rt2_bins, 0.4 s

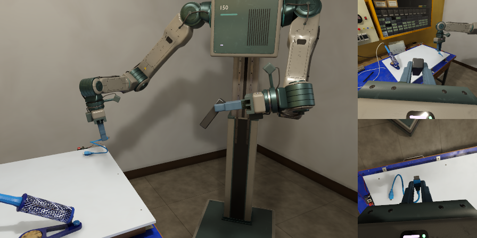R 489 -506 115, -3 15 -99, 78 62 7, 15. L 656 -8 320, 8 -98 -19, -99 -5 -15, 22. Camera 1426 121 524, -91 -30 -29, -31 95 -1

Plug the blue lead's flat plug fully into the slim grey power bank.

0 151 181 186 163 135 107 255 128 128 128 128 128 128 255
